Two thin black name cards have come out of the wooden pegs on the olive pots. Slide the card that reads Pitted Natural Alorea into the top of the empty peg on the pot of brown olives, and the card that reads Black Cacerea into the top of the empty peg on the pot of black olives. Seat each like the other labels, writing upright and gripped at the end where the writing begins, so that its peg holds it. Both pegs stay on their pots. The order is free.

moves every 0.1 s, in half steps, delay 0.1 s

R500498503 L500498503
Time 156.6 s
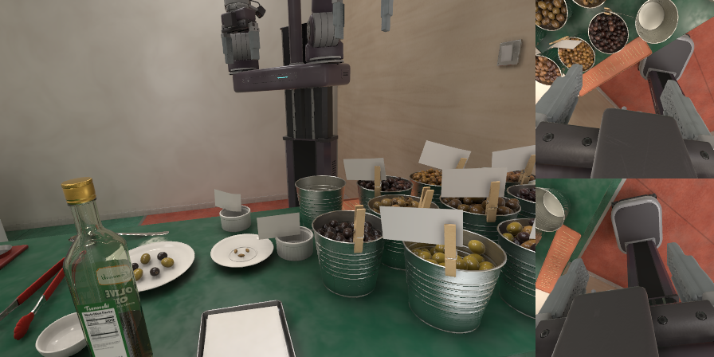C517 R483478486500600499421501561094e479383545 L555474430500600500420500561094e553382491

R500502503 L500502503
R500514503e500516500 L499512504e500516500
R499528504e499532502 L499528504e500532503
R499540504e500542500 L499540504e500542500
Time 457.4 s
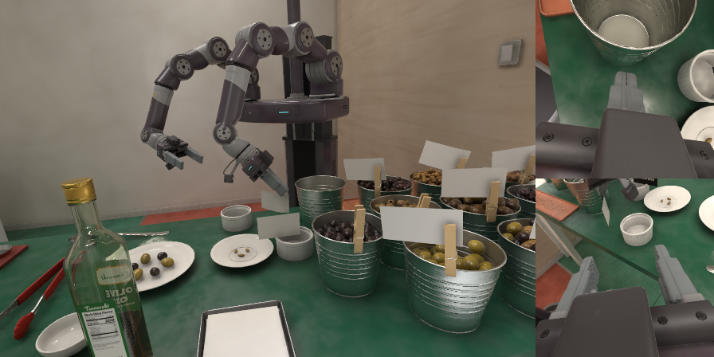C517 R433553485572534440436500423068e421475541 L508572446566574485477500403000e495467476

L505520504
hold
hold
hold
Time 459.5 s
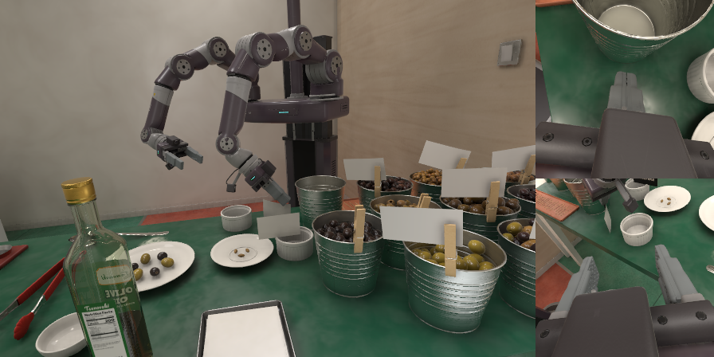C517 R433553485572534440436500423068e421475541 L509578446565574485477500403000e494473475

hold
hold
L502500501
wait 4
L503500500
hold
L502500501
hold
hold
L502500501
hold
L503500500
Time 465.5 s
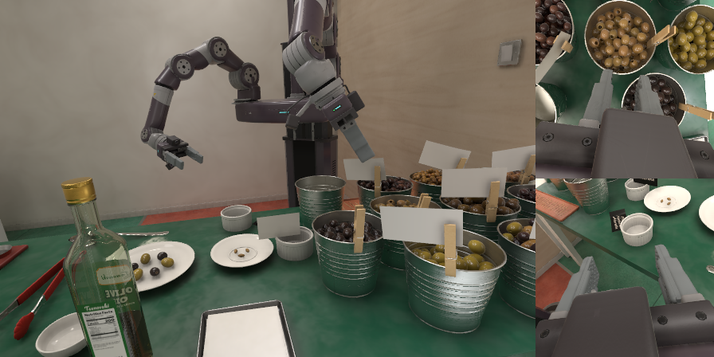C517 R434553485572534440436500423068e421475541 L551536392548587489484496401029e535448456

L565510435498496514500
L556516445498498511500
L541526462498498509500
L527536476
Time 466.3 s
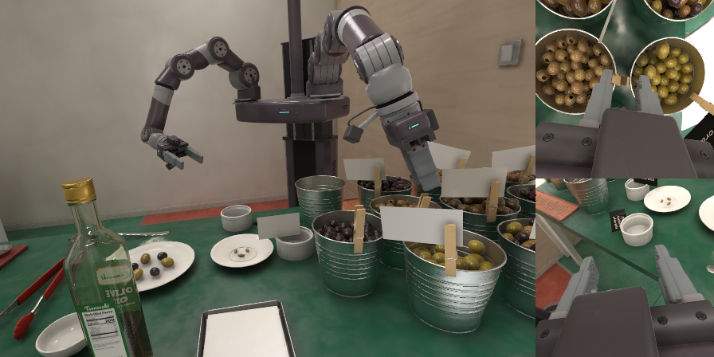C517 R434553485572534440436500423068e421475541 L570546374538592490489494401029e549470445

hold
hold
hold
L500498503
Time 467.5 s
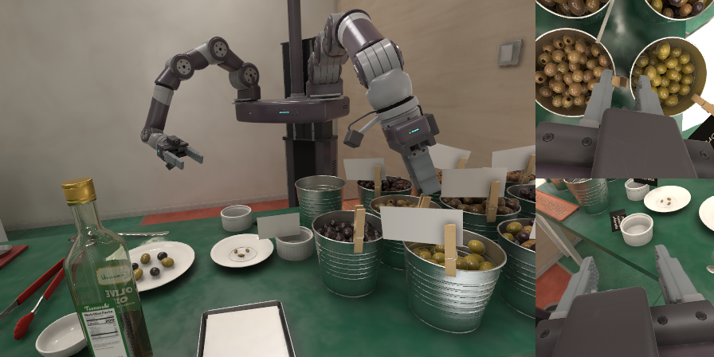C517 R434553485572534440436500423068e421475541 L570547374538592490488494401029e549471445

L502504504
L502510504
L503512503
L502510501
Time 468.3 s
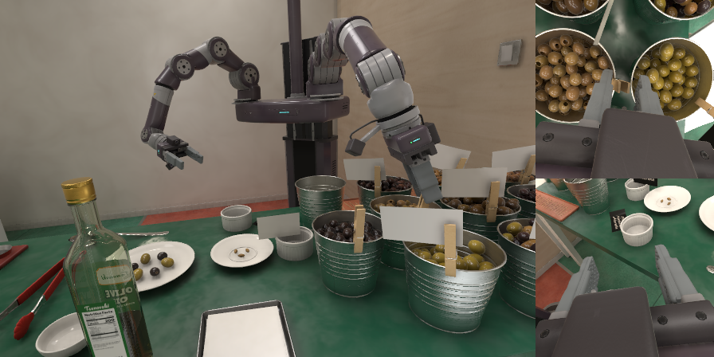C517 R434553485572534440436500423068e421475541 L571551374538592490488494401029e550474445

hold
hold
hold
hold
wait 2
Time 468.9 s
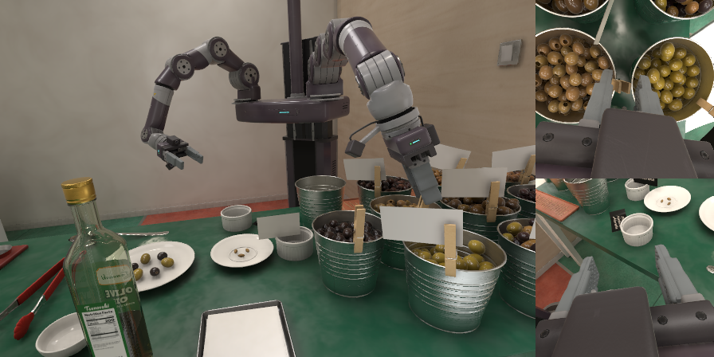C517 R434553485572534440436500423068e421475541 L570551374538592490488494401029e550474445

L500498503500500500497
hold
L500498503500500500497
hold
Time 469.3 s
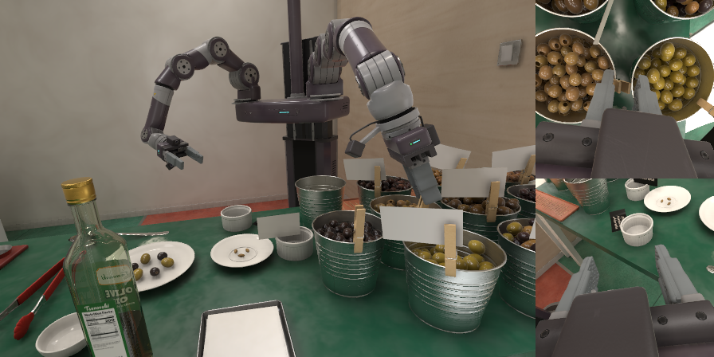C517 R434553485572534440436500423068e421475541 L570552374538592490488494401023e550474444

L500496503500500500497
hold
L500498503500500500497
hold
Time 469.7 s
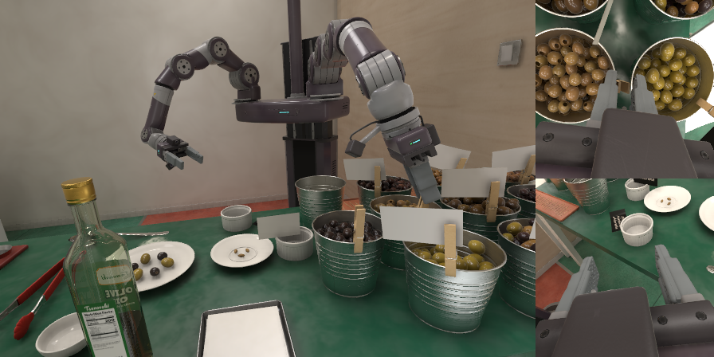C517 R434553485572534440436500423068e421475541 L570551374538592490488494401017e550474444

L500498503500500500497
L500496503
hold
hold
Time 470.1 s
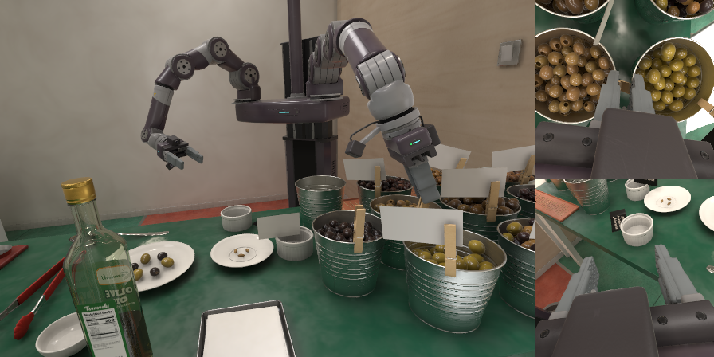C517 R434553485572534440436500423068e421475541 L571552374538592490488494401015e550475444

hold
hold
hold
hold
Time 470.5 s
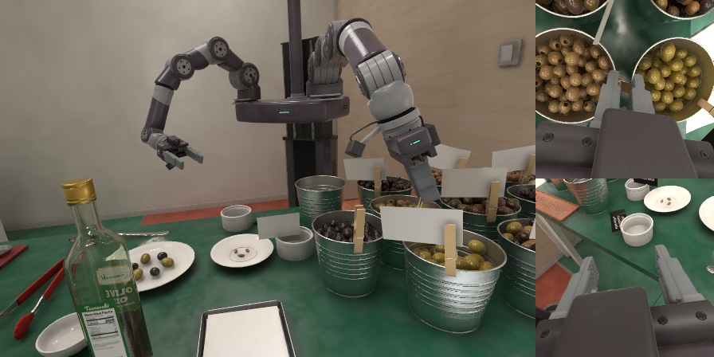C517 R434553485572534440436500423068e421475541 L571552374538592491488495401015e550475444

hold
hold
hold
hold
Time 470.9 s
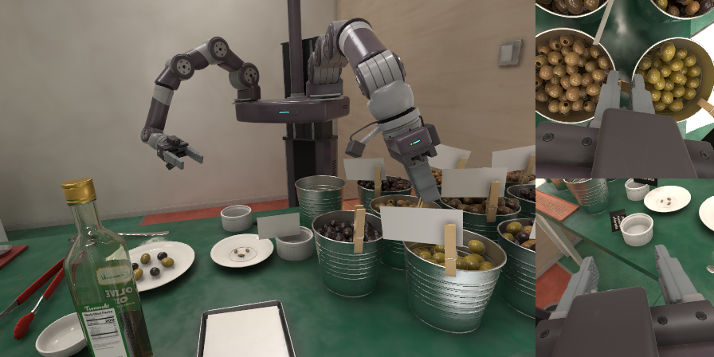C517 R434553485572534440436500423068e421475541 L571551374538592491488495401015e550475444

hold
hold
hold
hold
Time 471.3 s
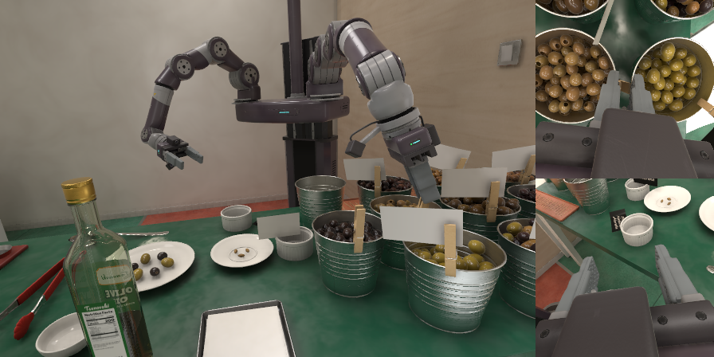C517 R434553485572534440436500423068e421475541 L571551374538592490488495401015e550475444

hold
L499496502498502499500
L499494502497502497500
L497492503498502496500
L497494503498502496500
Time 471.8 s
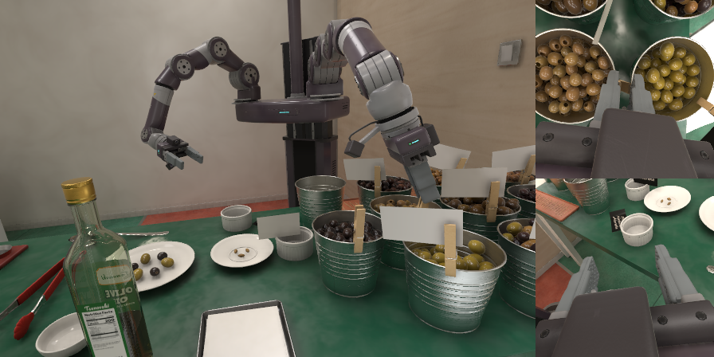C517 R434553485572534440436500423068e421475541 L570551374539592490487494401016e549474445

L499494502498502496500
L497492500498502496500
L497492500498502496500
L497494503498504496500
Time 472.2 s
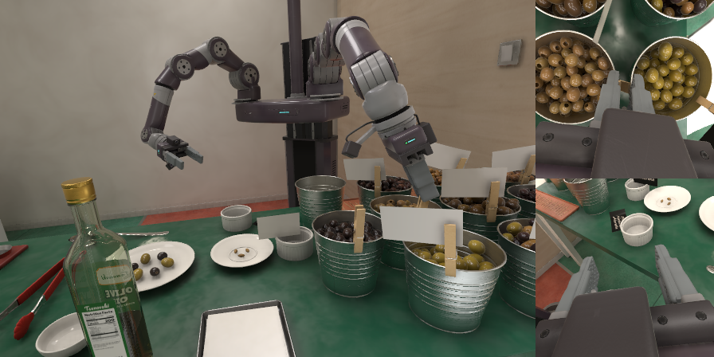C517 R434553485572534440436500423068e421475541 L570550373541590489486494401015e548473445

L497494503498504496500
L497494503498502496500
L499496502
hold
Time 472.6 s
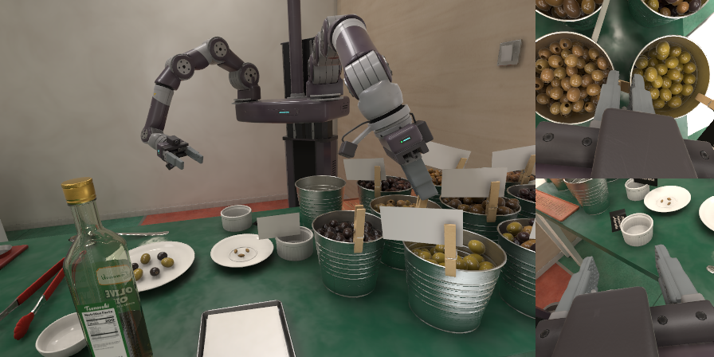C517 R434553485572534440436500423068e421475541 L569550374544589487483494402015e547472445

hold
hold
hold
L500496503498502499496
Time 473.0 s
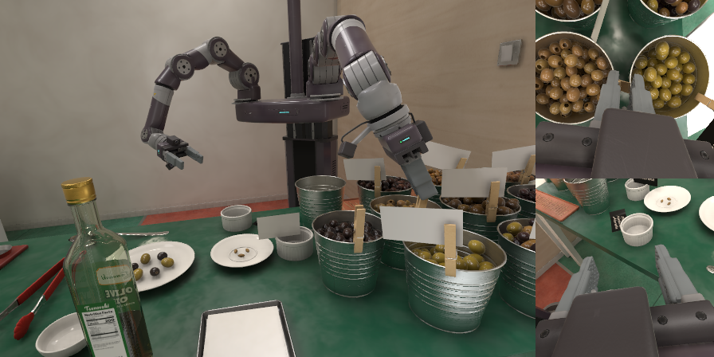C517 R434553485572534440436500423068e421475541 L569549373544589487483494402015e547472445

L500496503498502499509
L500494503500502500497
L499494502500502500500
hold
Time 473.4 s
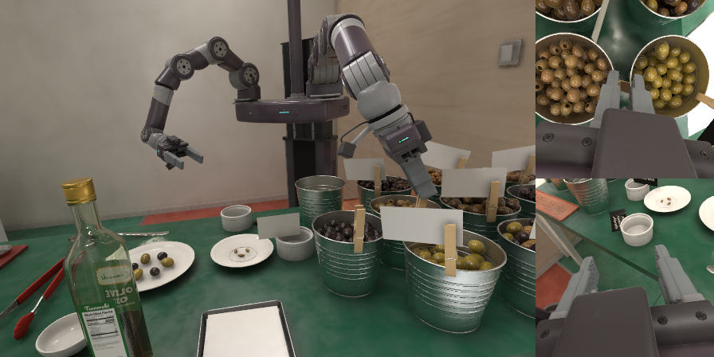C517 R434553485572534440436500423068e421475541 L569549374545589487482494402012e547472445

hold
hold
L500496503497500500496
L500496503497500500509
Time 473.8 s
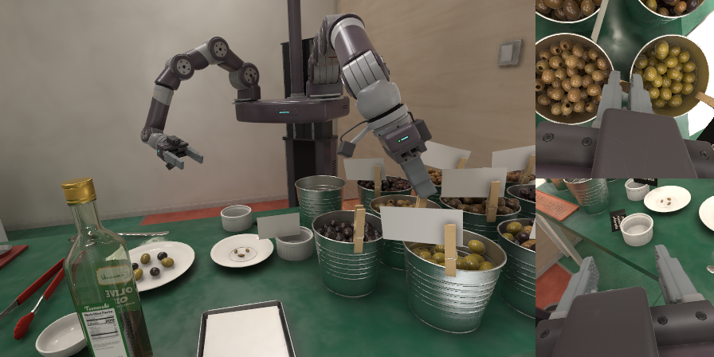C517 R434553485572534440436500423068e421475541 L569549373545588487482494402012e546471445

L500498503500502500497
L500498500500502500497
L500498500500500500497
L500498503500500500497
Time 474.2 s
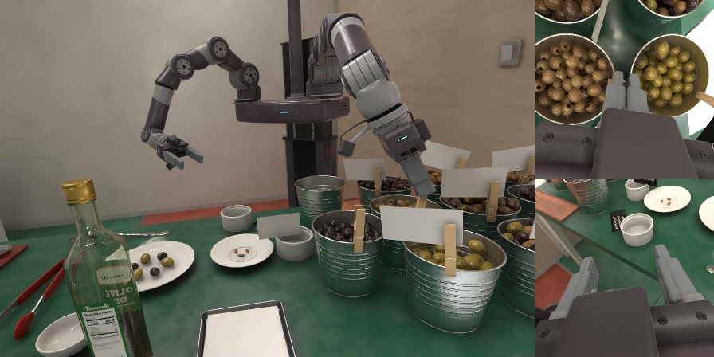C517 R434553485572534440436500423068e421475541 L569549374545588486481494402008e547471445

L500498503497500500500
hold
hold
L500498500500500500509
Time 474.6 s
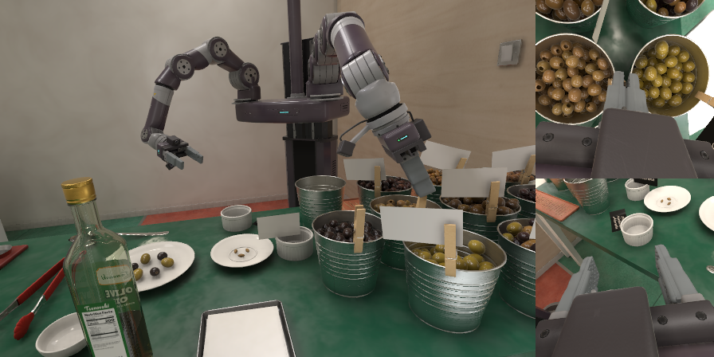C517 R434553485572534440436500423068e421475541 L569549374545588486481494402005e546471445

hold
L502498501500500500509
L500498503
L500498503497500500509
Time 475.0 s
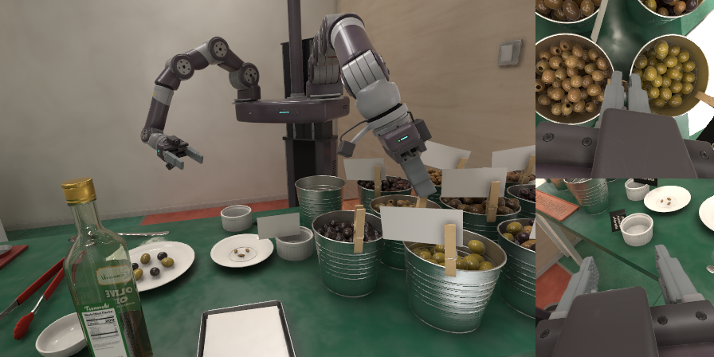C517 R434553485572534440436500423068e421475541 L569549373545588487481495402008e546471445

hold
L502498501500500500509
L500498500500500500500
L499498502499500502509
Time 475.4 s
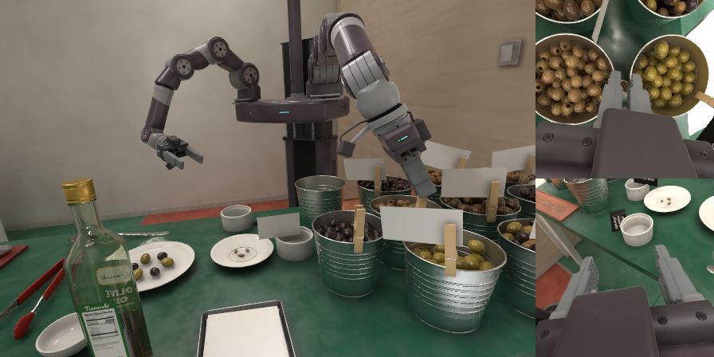C517 R434553485572534440436500423068e421475541 L569549374545588486481494402011e546471445

hold
L500496503498500499509
hold
L500498503500500500509
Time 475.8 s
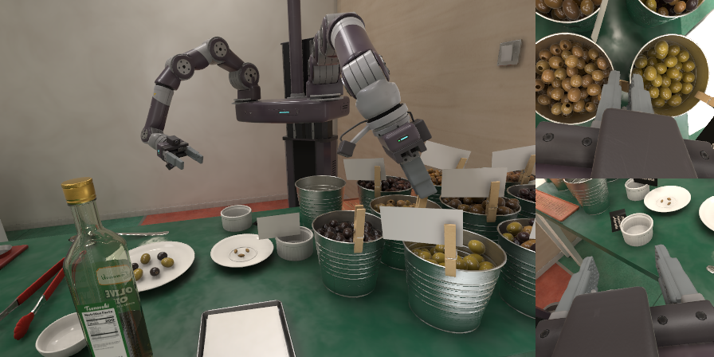C517 R434553485572534440436500423068e421475541 L569549374545588486482494402013e546471445

hold
L502498501499500502509
hold
L500496503500500500509
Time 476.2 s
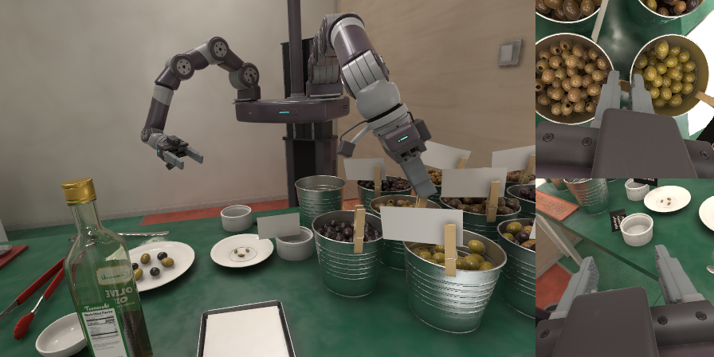C517 R434553485572534440436500423068e421475541 L569549373545588486482494402015e547471445

hold
hold
hold
hold
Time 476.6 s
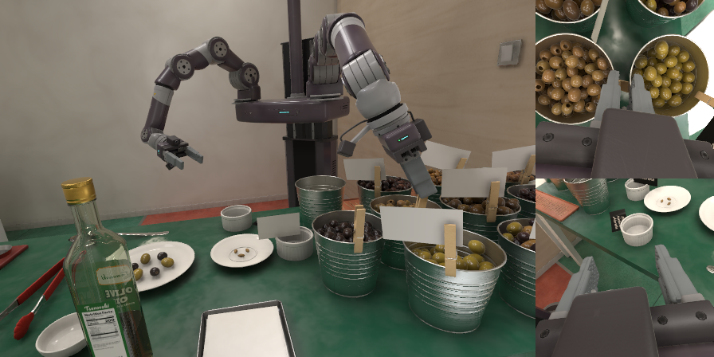C517 R434553485572534440436500423068e421475541 L569549373545588487482494402015e547471445

hold
hold
hold
L502496501
L502494501
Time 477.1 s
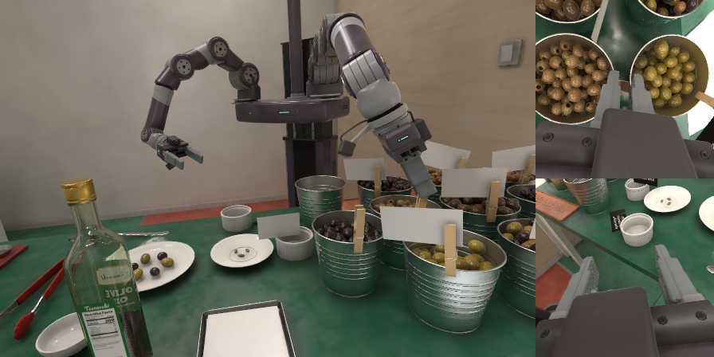C517 R434553485572534440436500423068e421475541 L569549373545588487482494402015e547471445

hold
hold
hold
hold
